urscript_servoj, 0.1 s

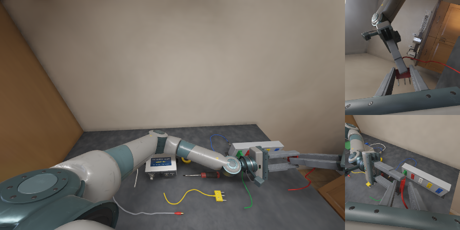R joints 47 58 -37 104 -80 70 -26, 626 -266 245, 25 69 -67, 88 -46 -15, 36. L joints 56 12 -88 98 -51 -28 -138, 616 -258 248, 51 -85 14, -31 -33 -89, 44. Torso joints 805. Base. Head 29 38. Camera 132 39 694, 69 39 -61, 48 -87 0
servoj([0.8252, 1.0046, -0.6418, 1.8086, -1.3959, 1.2265, -0.4590]) # right
rq_move(184) # right
servoj([0.9837, 0.2075, -1.5318, 1.7083, -0.8947, -0.4870, -2.4062]) # left
rq_move(168) # left
set_torso([0.805])
set_base([0.000, 0.000, 0.0000])
set_head([0.5062, 0.6550])

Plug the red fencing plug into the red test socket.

servoj([0.8258, 1.0024, -0.6425, 1.8071, -1.3963, 1.2269, -0.4584]) # right
rq_move(255) # right
servoj([0.9831, 0.2075, -1.5312, 1.7080, -0.8958, -0.4865, -2.4055]) # left
rq_move(187) # left
set_base([0.000, 0.000, 0.0004])
